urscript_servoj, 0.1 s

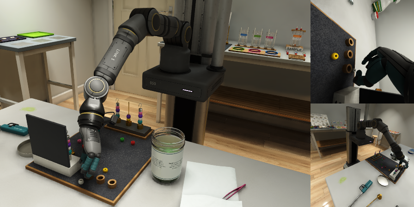R joints 3 69 5 58 -127 -19 71, 707 46 781, 35 -21 -91, 62 79 5, 12, tips 15 22 90, 14 56 91, 6 36 62. Torso joints 527. Base. Camera 1087 427 1201, -82 -41 -40, -46 89 4
servoj([0.0602, 1.2056, 0.0950, 1.0091, -2.2146, -0.3259, 1.2432])
rq_move(219)
set_thumb([0.015, 0.022, 0.090])
set_index([0.014, 0.056, 0.091])
set_middle([0.006, 0.036, 0.062])
set_torso([0.527])
set_base([0.000, 0.000, 0.0000])

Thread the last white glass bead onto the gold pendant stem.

servoj([0.0539, 1.2926, 0.0752, 0.9061, -2.2144, -0.3475, 1.2525])
rq_move(221)
set_thumb([0.015, 0.023, 0.090])
set_index([0.014, 0.055, 0.091])
